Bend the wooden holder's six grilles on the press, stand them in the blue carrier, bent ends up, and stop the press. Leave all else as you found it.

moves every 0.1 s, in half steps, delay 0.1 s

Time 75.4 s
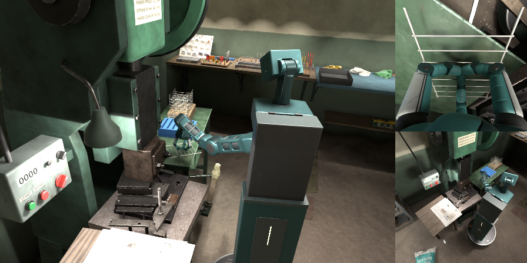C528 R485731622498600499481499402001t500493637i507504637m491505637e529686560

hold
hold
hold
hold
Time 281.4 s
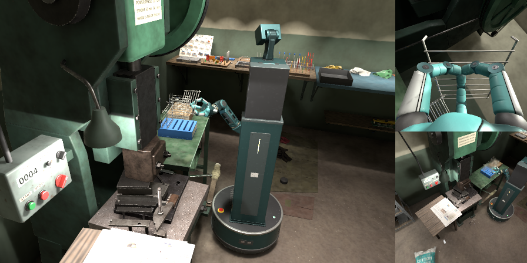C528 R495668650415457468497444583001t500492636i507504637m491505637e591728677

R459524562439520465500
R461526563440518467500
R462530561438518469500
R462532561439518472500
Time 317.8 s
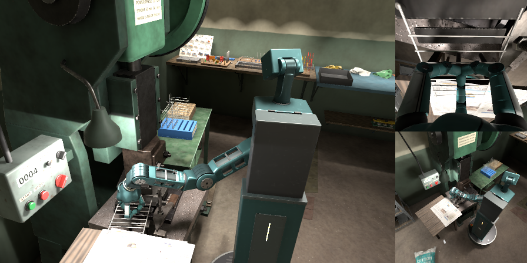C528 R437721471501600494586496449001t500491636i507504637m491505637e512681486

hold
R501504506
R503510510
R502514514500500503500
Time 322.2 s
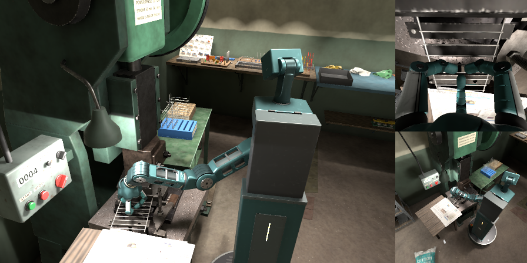C528 R437720479500600502586501449016t500484636i514508636m486508636e512682488

R500514503490502500500
R500516503493500500500
R500514500
R500516500
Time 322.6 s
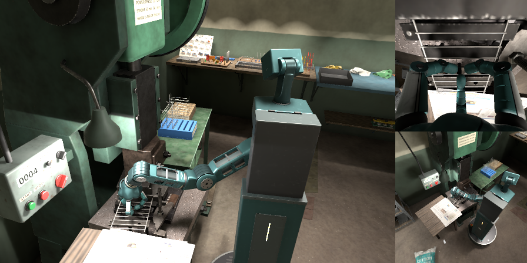C528 R436722479500600497586498448016t500484636i514508636m486508636e512684490

R500514500
R500512500
R502510501
hold
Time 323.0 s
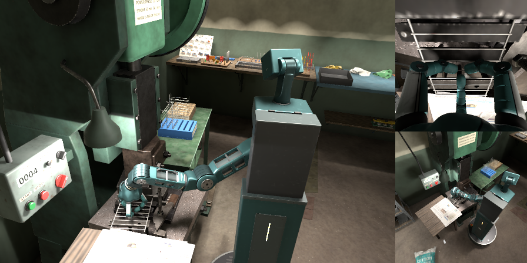C528 R436725479500600497586498449016t500484636i514508636m486508636e513685490

Rm500500501
R500502497
hold
R500502497
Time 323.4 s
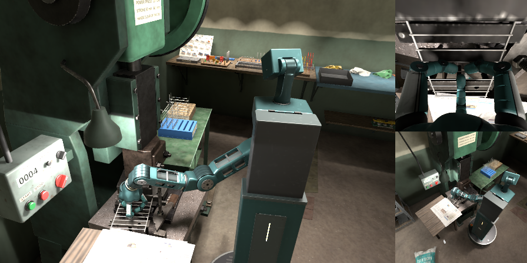C528 R437726479500600497586498448015t500484636i514508636m487508635e513685490

Rm499501502
R501496498
R501490498500500500500m498501502
R500482497
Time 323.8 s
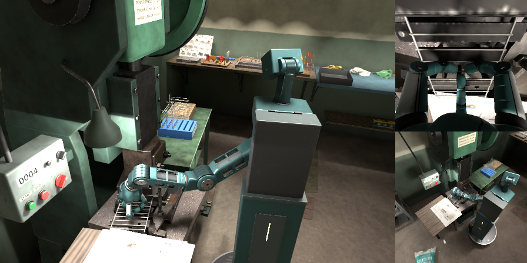C528 R437725478500600497586498448015t500484636i514508636m487508636e513685490

R500476497
R501474496m500500499
R500478493
R499488494
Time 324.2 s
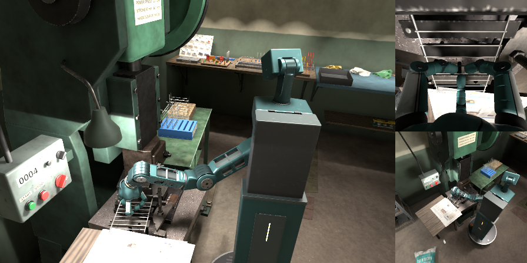C528 R437721478500600497586498448016t500484636i514508636m486508637e512683489

hold
hold
hold
hold
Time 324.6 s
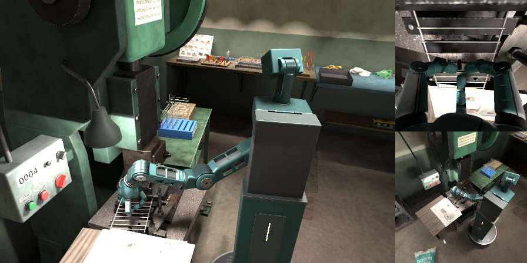C528 R436720477500600497586498448016t500484636i514508636m486508636e512682489

hold
R500508507
R500516513
R502518511
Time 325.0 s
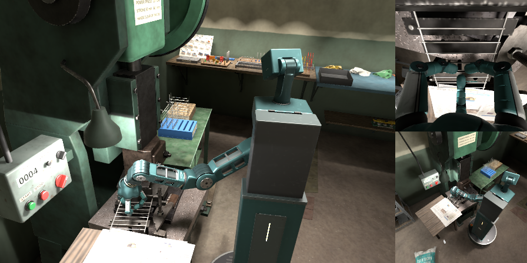C528 R436720478500600497586498448016t500484636i514508636m486508636e512682489

R499516504
R500514500
R501514498
R500512500
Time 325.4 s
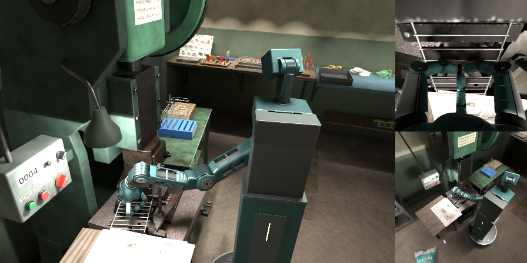C528 R436724479500600497586498448016t500484636i514508636m486508636e512684490

R500510500
hold
hold
R502502501
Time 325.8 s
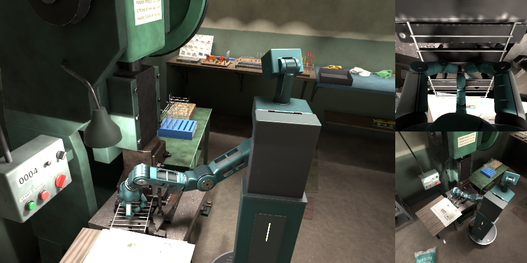C528 R436726479500600497586498449015t500484636i514508636m486508636e513685490

R500502503m500500501
hold
hold
R500496500
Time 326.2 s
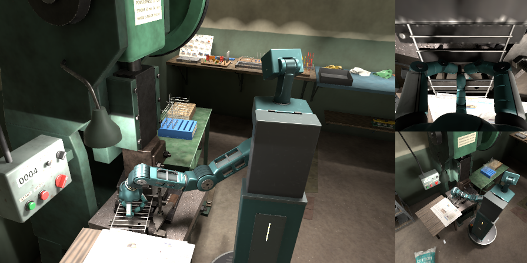C528 R436726479500600497586498448015t500484636i513508636m486508636e513685490

R500490500
R500480497
R499476494
R500476490
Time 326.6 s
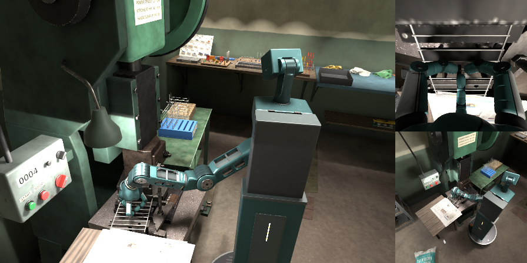C528 R436724479500600497586498448015t500484636i513508636m486508637e512684490

R501480488
R500486493
hold
hold
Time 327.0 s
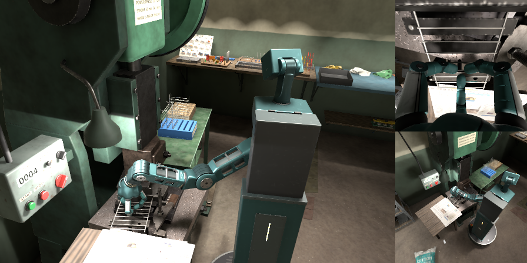C528 R436719477500600497586498448015t500484636i513508636m486508637e512682489

R500500500
hold
hold
hold
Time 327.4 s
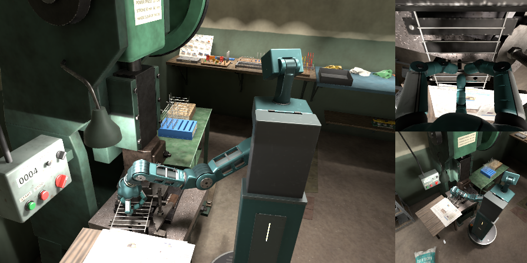C528 R436719477500600497586498448015t500484636i513508636m486508637e512682489

hold
hold
R501498498i501501500
R502488491498498503500t500494500i506503500m495503499
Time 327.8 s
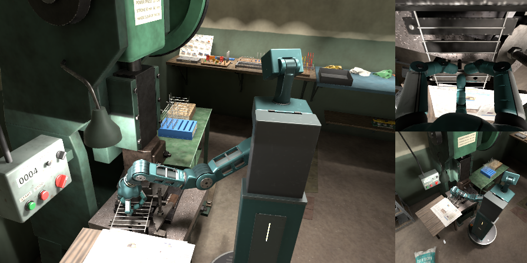C528 R436719477500600497586498448015t500484636i513508636m486508637e512682489

R503472480496494509500t500488501i510506500m490506500
R509450464490488517500t500484502i514508502m486508502
R516430452486484525500t500485506i515509509m484509509
R524418451486482529500t500485514i516509515m484509515
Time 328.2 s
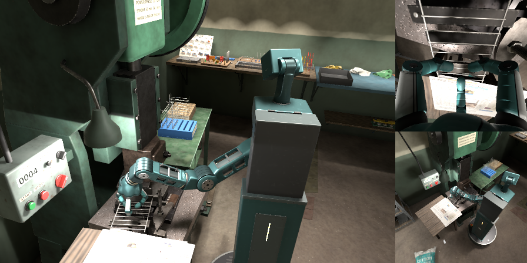C528 R437713472493599492588503453036t500473637i523513637m478513637e513684488

R532412454484482531500t500484513i515508512m485508512
R541412468486484529500t500484508i515509507m485509507
R550416483485486526500t500486502i512507502m488507502
R560422503488490526500
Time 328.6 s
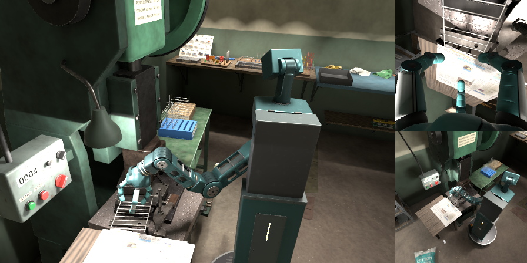C528 R443695463472594480591519463080t500452652i542524652m458524652e518691485

R568428519491494526500t500495500
R573438539495502524500
R576448559499510522500
R574460578502520517500
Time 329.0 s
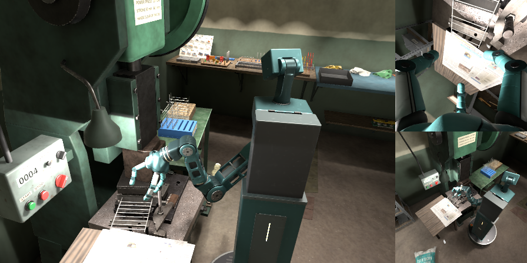C528 R457679466455585472587535465098t500443652i550529652m450529652e522696486

R571470593505528514500
R562478604507540510500
R553484609511550506500
R547488610512556501500
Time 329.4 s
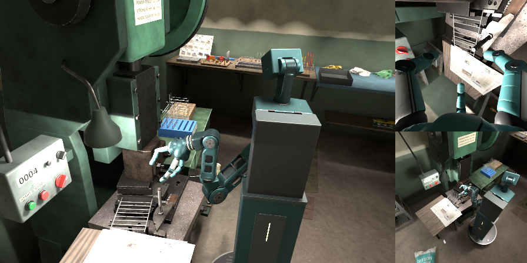C528 R472671485440579485573546450099t500443652i550529652m450529652e525699487

R543492610511560496500
R545502611509562492500
R550514610507564488500
R553532609506560485500
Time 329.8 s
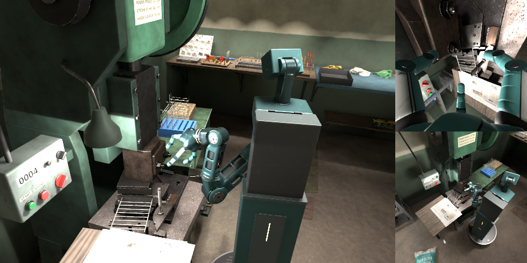C528 R482670509442580516547549427099t500443652i550529652m450529652e524699487

R553548609503556482500
R552560611502550481500
R547568610500544483500
R541574608498540483500
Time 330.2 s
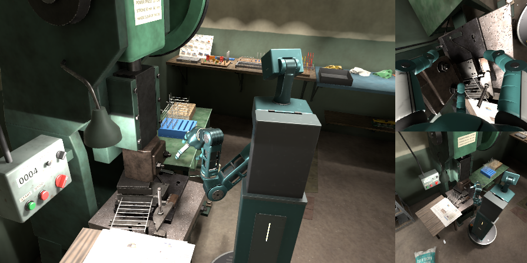C528 R495680534462585537520547414099t500443652i550529652m450529652e526705498

R539576609496538485500
R537576608497534488500
R535578606497532490500
R535580606495530494500
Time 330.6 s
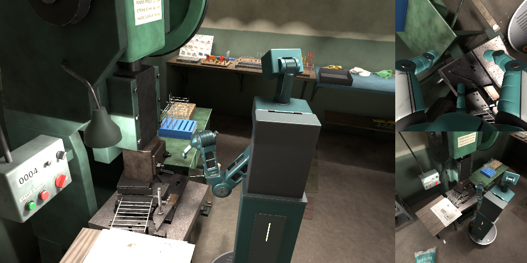C528 R504696558484589543500543410099t500443652i550529652m450529652e537714515

R538580606494528495500
R541582603492526497500
R545584601493524500500
R549586599495524504500
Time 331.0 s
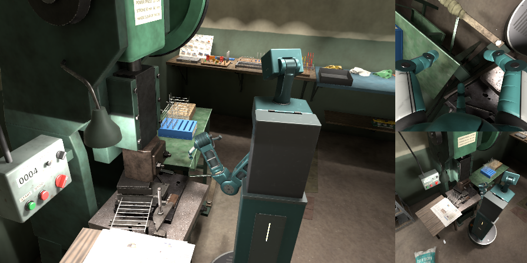C528 R513714580497592539482538409099t500443652i550529652m450529652e549720526

R551586595495522504500
R552588594495520506500
R553590592496520509500
R557592587496520512500
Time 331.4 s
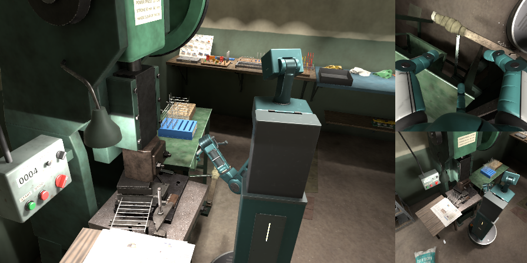C528 R525734601501594534466533412099t500443652i550529652m450529652e560723532

R558592583498520513500
R557594580498518516500
R554596578498518519500
R546594572500518523500
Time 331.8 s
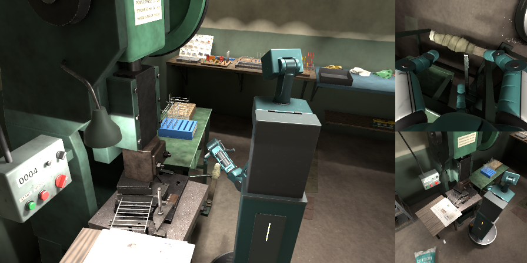C528 R538754619497595531450525417099t500443652i550529652m450529652e567724536

R536588562501514526500
R522566544502510521500
R510540527502508514500
R501516516502504507500
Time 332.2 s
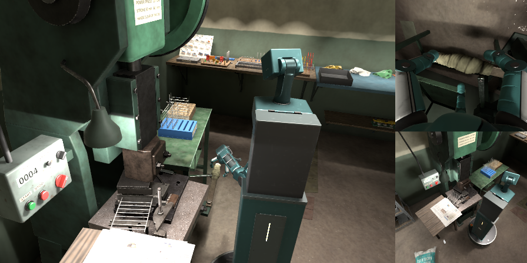C528 R546773632485594530437515423099t500443652i550529652m450529652e571723541

R498504506
hold
hold
R500500500
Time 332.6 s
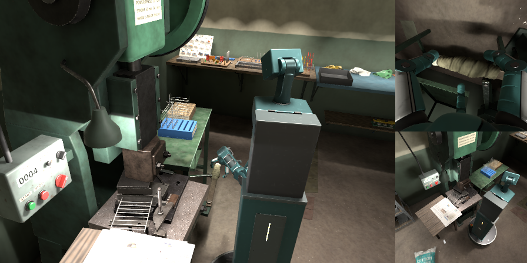C528 R547775634483593531436513425099t500443652i550529652m450529652e572723542

hold
hold
hold
hold
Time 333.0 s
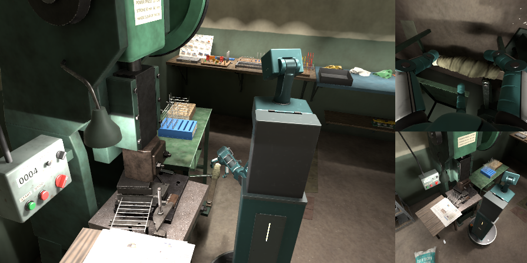C528 R547775634483593532436514425099t500443652i550529652m450529652e572723542

hold
hold
hold
hold
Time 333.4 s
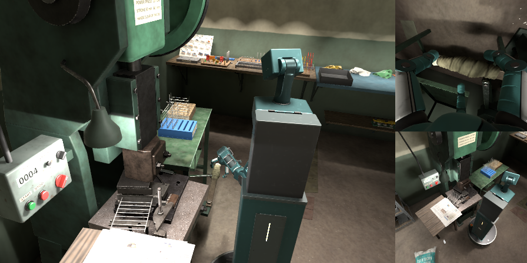C528 R547775634483593532436514425099t500443652i550529652m450529652e572723542

hold
hold
R496516505
R494534511
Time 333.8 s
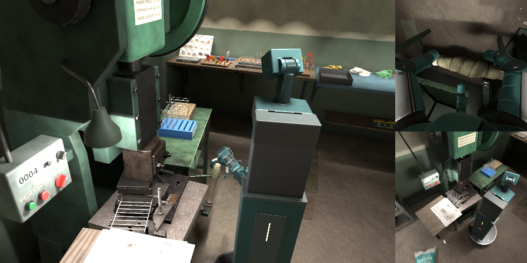C528 R547775634483593532436514425099t500443652i550529652m450529652e572723542

R491552518
R496560522
R520548510
R547526497502500501500
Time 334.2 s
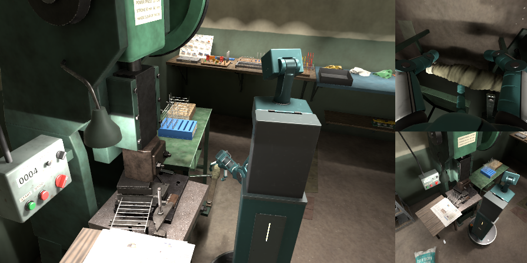C528 R545786637483593531436514425099t500443652i550529652m450529652e570721547

R568512489
R585506483m510494501
R592502481m518489502
R587500480m524486503
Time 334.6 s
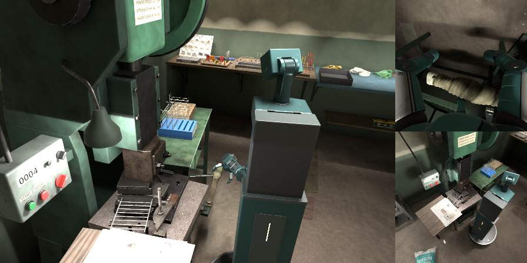C528 R556789637482593532436514425112t500443653i550529652m433539650e575723543

R566500482m529483503
R536500489m533481502
R491500498m537479501
R451500506m540477500
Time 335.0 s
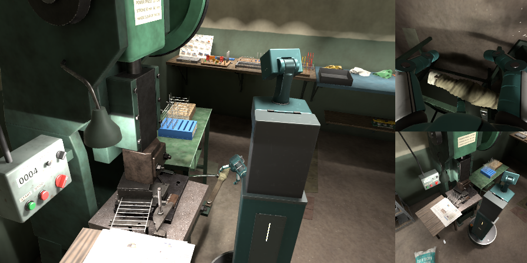C528 R566789635483593532436514425113t500443653i550529652m431540649e579725539

R426500509m540477499
R421496509m538478497
R445472497m534480496
R478444483
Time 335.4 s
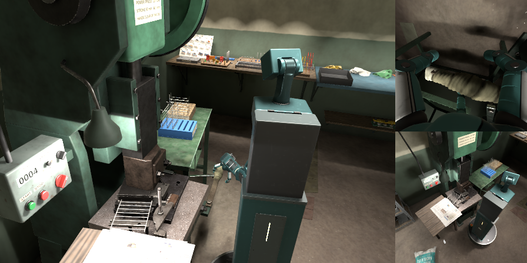C528 R550788638482593533436514425098t500443653i550529652m451528652e572721546

R501434476
R512444474m517490496
R512472481m511494497
Rm490506502
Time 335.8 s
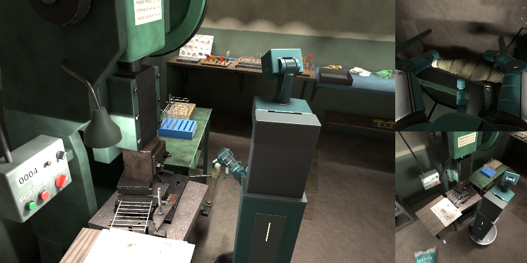C528 R547776634483593532435514425082t500442653i550529652m472516649e572723542

Rm479512504
Rm478512503
Rm486508501
Rm493504500
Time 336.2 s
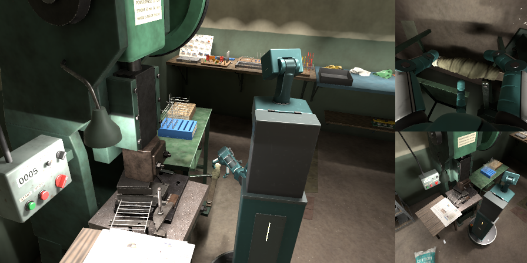C528 R547776634482593532436514425093t500442653i550529652m457525652e572723541

hold
R502500501
hold
hold
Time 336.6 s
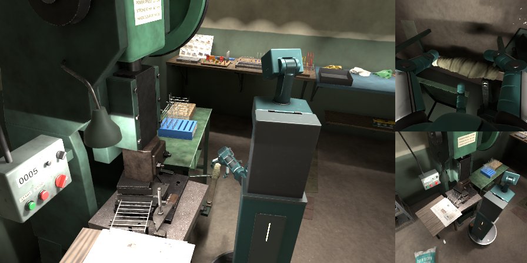C528 R547775634482593532436514425098t500442653i550529652m451528652e572723541

hold
hold
hold
hold
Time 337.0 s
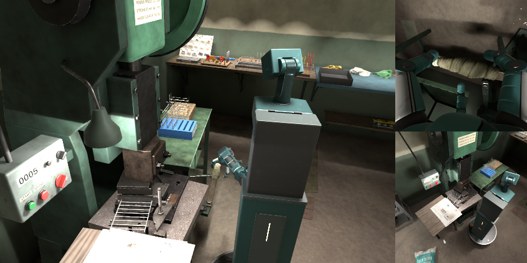C528 R548775634482593532436514425098t500442653i550529652m451529652e572723541

R489482492501496496500t500503500i498499500m502499500
R476460479502492491500t500508500i493496500m507496500
R457434460501488486500t500512500i489494500m510494500
R443414445502484481500t500511498i489494498m510494498
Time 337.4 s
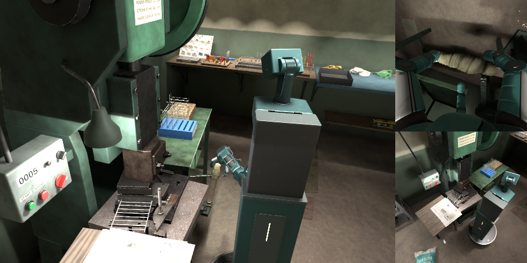C528 R545771632484593532438516423093t500446653i548528652m453527652e571724540

R437404433504482481500t500511492i489494493m510494492
R436402425504480481500t500511488i490494488m510494488
R437402421505480484500t500512487i489494487m511494487
R439402417505480486500t500511491i491495491m510494491
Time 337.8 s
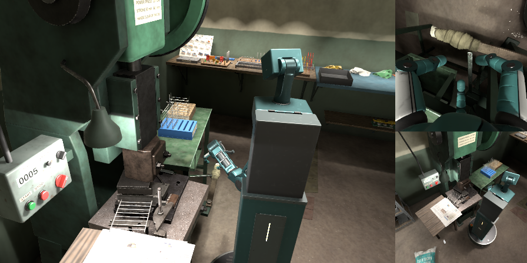C528 R532751618493594534452527416060t500461645i533519645m467519645e566724535

R443406413506478489500t500507496i491495496m509495496
R444406408504476491500t500504499i492495499m508495499
R445408407505476494500t500502500i489494500m510494500
R447408403506476495500t500503500i495497500m505497500
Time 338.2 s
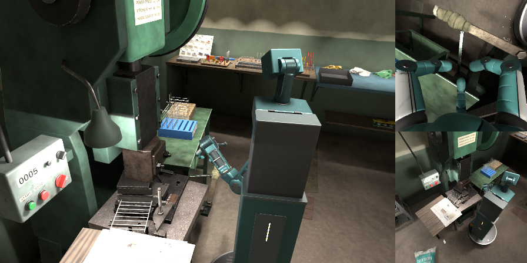C528 R520730599496593538468534412035t500473637i522513637m478512637e559723531

R451410401505474496500t500505500i495497500m505497500
R455412399506472499500t500507500
R458414396506472502500t500505500
R460414393506470502500t500505500
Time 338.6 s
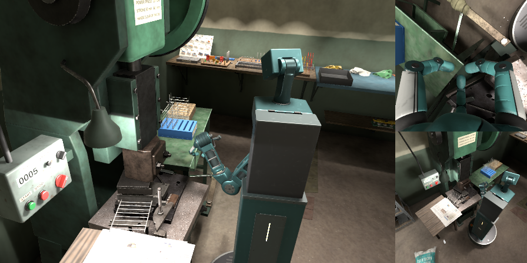C528 R509711578490591541487540409021t500478637i515509637m485509637e548720525

R463416392506468505500t500500499i499499499m501499499
R464418391504468508500t500502498i496498497m504498497
R464420391503466510500t500502500i500500499m500500499
R463420390502464511500t500502500i498499499m502499499
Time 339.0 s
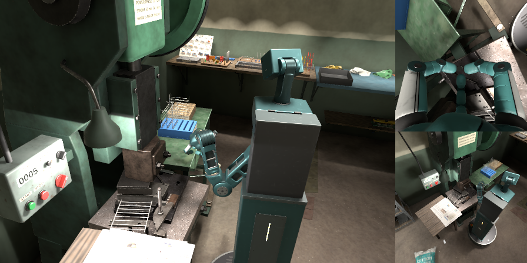C528 R500693555477588542506544411016t500481636i513507636m487507636e534713514

R458426389502460514500t500503499i496498498m504498498
R453432390501458516500t500501500i501501501m499501501
R451442389498454516500
R448452386495450516500t500500501
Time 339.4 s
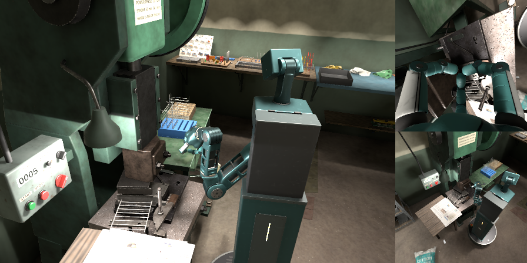C528 R491677531457584534527548416010t500484635i510506634m490506634e524703497

R448468386491446516500
R448482386488444513500
R447498383485446506500
R447512383484450498500
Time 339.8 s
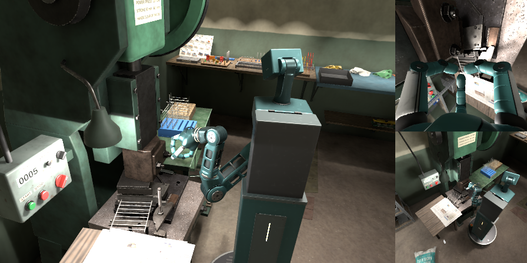C528 R479669505440579509552548429014t500484636i513508636m487508636e523698487

R444528388483458490500
R439538395484464481500
R436546405486472475500
R433552415489480472500
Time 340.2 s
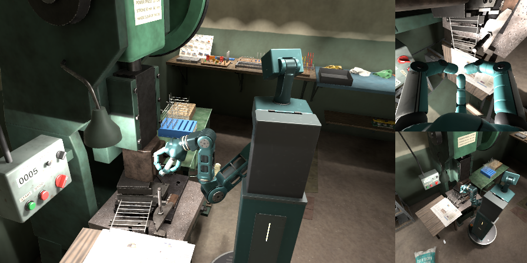C528 R467674479447583482576536445014t500484636i513508636m487508636e523697486

R433556433493486472500
R433558450499492474500
R434562471505498476500
R434566491510502477500
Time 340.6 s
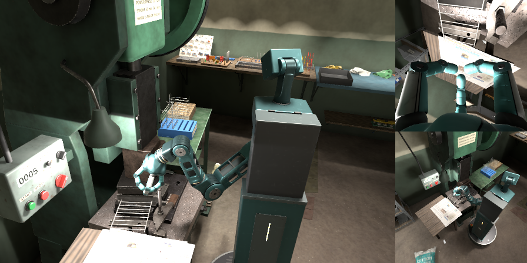C528 R453685464469591473587516454015t500484636i513508636m487508636e519692484

R438572513514504478500
R442578534518506479500
R448582556518508479500
R457584570520510480500
